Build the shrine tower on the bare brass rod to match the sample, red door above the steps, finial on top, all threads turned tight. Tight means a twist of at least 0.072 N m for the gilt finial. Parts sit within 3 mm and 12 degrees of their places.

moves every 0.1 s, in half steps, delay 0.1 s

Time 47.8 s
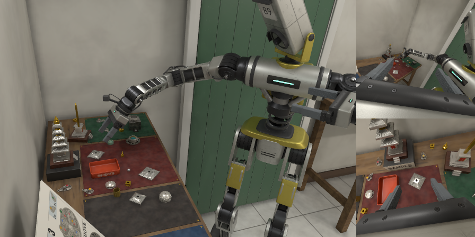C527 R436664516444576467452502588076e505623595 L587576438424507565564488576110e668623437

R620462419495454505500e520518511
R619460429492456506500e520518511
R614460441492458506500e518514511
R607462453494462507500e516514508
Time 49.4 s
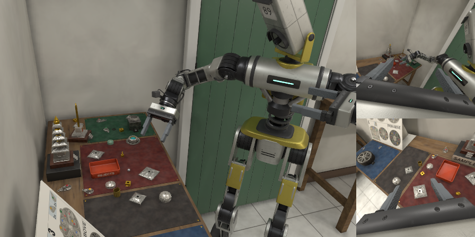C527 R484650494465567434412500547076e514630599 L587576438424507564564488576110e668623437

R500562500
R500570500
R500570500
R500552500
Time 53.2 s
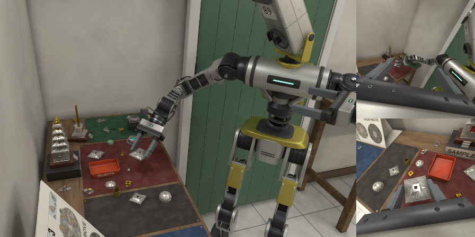C527 R467663495454567442422500562059e514635595 L587576438424507564564488576110e668623437

R414452544500534502500e484492492
R416452545500534502500
R416452546500534500500
R416450546500534500500
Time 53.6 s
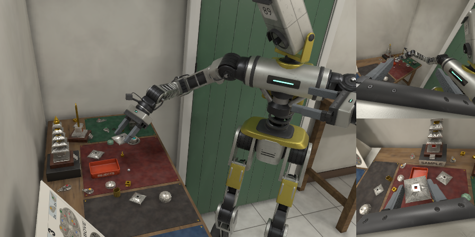C527 R448652505440567456440500580059e510633592 L587576438424507564564488576110e668623437

R416450545502534500500
R421452544501532502500
R425456543500530502500
R437464535500526500500
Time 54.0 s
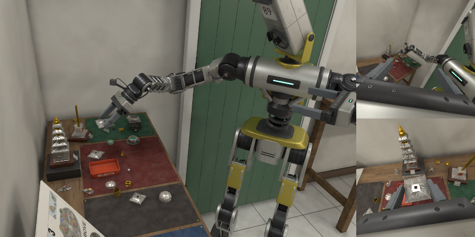C527 R430642515431567472462500593059e503628588 L587576438424507564564488576110e668623437

R456474526500518500500
R476484514500510500500
R490492506
hold
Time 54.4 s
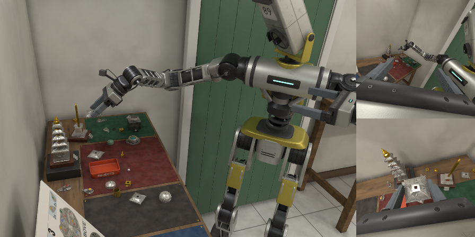C527 R421636520429567480473500596059e500624586 L587576438424507564564488576110e668623437

hold
B503500496
B512500482
R498502500 B524499464
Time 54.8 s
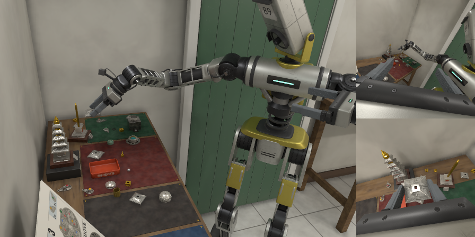C527 R421636521428567481474500597059e500624587 L586576438425507565564488576110e665623434

R496504499 L495502497 B534498449
R498504501502502500500 B539498442
B539498441
R502500500500500500500 B535499447
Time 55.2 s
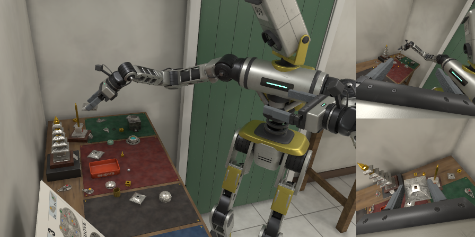C527 R412637539426567493491499600059e502624592 L562577431436507576575488565110e638623414

B526499460
R500498500 B514499478
R502496500
R502496499e499492504 L506498501
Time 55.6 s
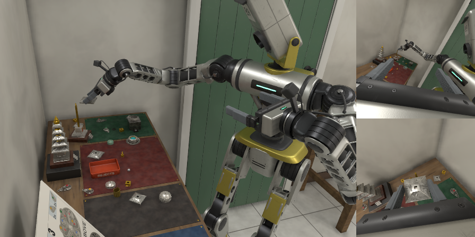C527 R408637551426567501501500600059e502624594 L546577428444507583582488556110e624623405

hold
hold
hold
hold
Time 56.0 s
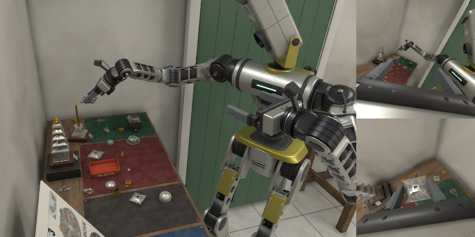C527 R409637551426567500500500600059e502623594 L547576428444507582582488557110e625623406

hold
R500500500
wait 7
R501498502
hold
R500500500
hold
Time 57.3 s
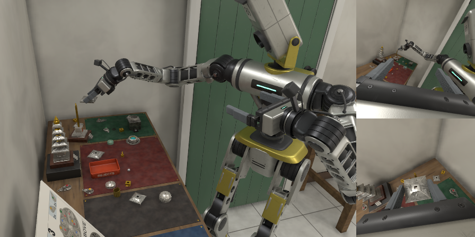C527 R409636551426567500500500600059e502623594 L547576428444507582582488557110e624623406

R498500500
R485502500
R469504500500500498500
R451508500501500496500
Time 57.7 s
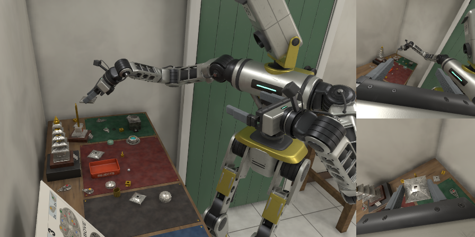C527 R407637551426567501500500600059e500621594 L547576428444507582582488557110e624623406

R438510499
R448510501502500499500
R467510502
R483510502
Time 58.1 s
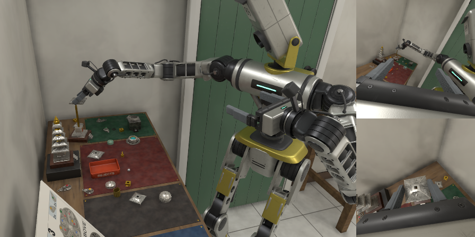C527 R395639551427569502501498600059e494613590 L547576428444507582581488557110e624623406

R496512501
R500514500
R500516498
R500518498
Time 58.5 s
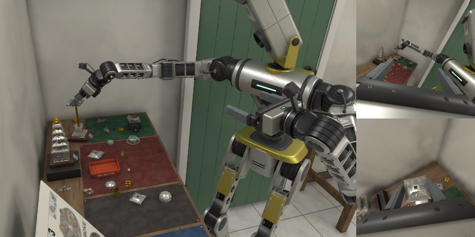C527 R394642551427569502500498600059e494614590 L547576428444507582582488557110e624623406

R502520500
R501528502
R500536500
R500548500
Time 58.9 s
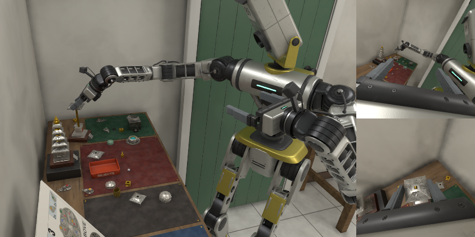C527 R394647552427569502500498600059e495617589 L547576428444507582582488557110e624623406

R502556500
R502564500
R501564502
R501556502
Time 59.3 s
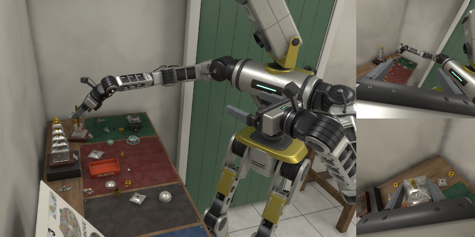C527 R394660552427569502500498600059e496623588 L547576428444507582582488557110e624623406

R502546500
R500532500
R502524500
R500512500
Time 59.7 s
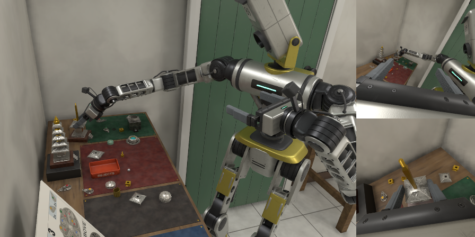C527 R395670552427569502500498600059e497626586 L547576428444507582582488557110e624623406

R500506500
hold
hold
R500504502500500500517
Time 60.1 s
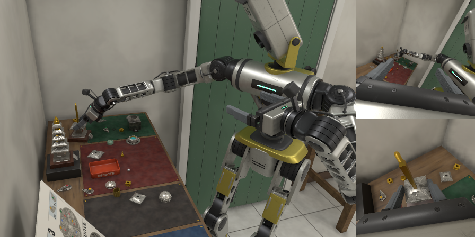C527 R395670552427569502500498600059e497627586 L547576428444507582582488557110e624623406

hold
hold
hold
R508492500
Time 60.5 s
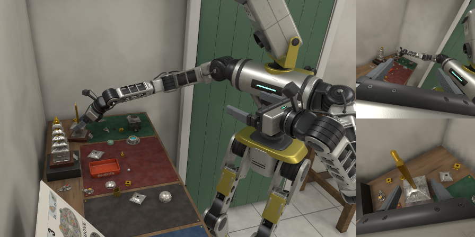C527 R395671552427569502500498600076e497627586 L547576428444507582582488557110e624623406

R521482499
R543472494500498500460
R564462485500492500460
R568468470500482500478
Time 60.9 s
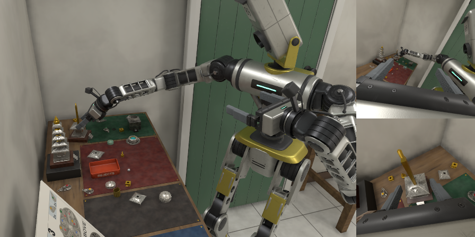C527 R402666551427568501499498600041e502624594 L547576428444507582582488557110e624623406

R558486451498472500500
R549502438498466500500
R546506433498464500500
R546506435498462500500
